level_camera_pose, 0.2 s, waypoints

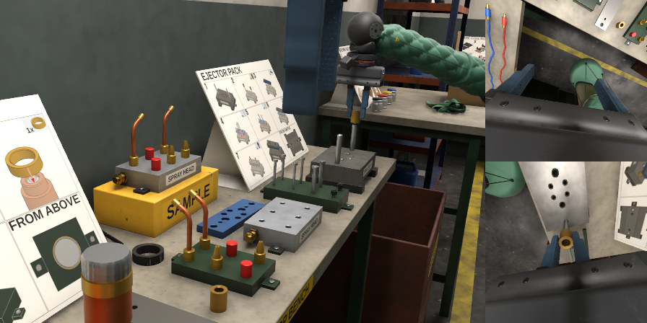R 305 241 1301, 0 100 0, -91 0 43, 23. L 55 51 383, 0 100 0, 27 0 96, 110. Camera 403, 1 28 96, 100 -4 0
R576560575500600500409500543023 L514513346500600500527500596110

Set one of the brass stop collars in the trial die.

R576564575500600500409500542000
